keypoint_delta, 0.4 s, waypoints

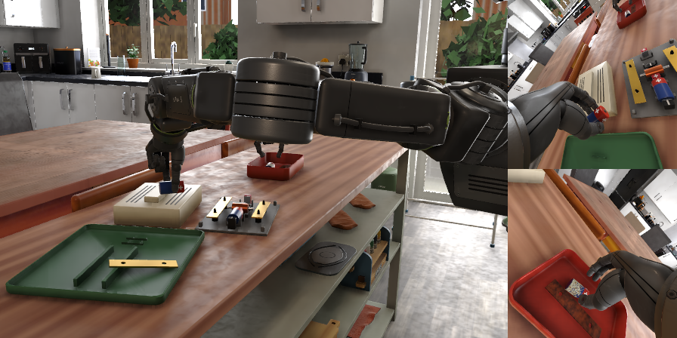R 51 288 1382, -1 100 0, -98 -1 20, 34, tips 13 16 105, 20 63 105, 5 63 105, -8 34 55, -18 33 50. L -150 248 898, 0 100 0, 33 0 -94, 19, tips 12 -22 104, 19 -53 105, 5 -54 105, -8 -35 48, -18 -35 43. Camera 346, 0 23 97, 100 -1 0

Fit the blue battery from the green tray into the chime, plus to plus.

R499500500502500500501501499t500500500i500500500m500500500r500500500l500500500 L544499545502501519498500483t501478493i499512496m500510496r500500500l501501501
